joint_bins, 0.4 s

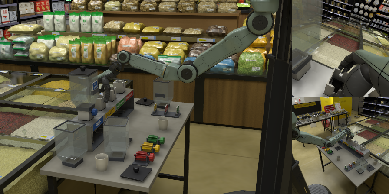R joints 33 46 60 16 -68 6, 783 -348 907, 17 27 -95, 83 -55 -1, 71, tips 20 10 149, 31 100 150, 9 100 150, -14 49 73. Torso joints 603. Base. Camera 1031 1436 1512, -26 -91 -32, -96 28 -1

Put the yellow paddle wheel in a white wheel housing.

128 129 131 128 124 129 165 128 129 128 128 128 128 127 128 128 128 128 130 128 128 128 128
